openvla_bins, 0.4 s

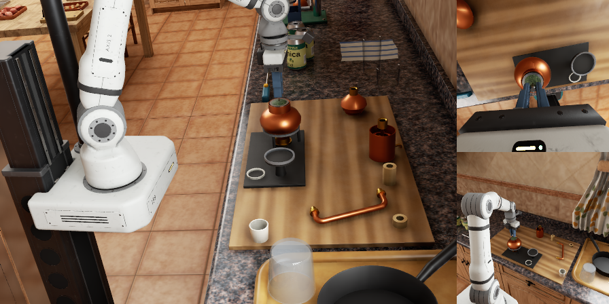R 129 -158 1480, 11 87 49, -20 50 -84, 13. Camera 784, -11 -86 -50

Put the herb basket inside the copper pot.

129 134 131 128 128 128 18
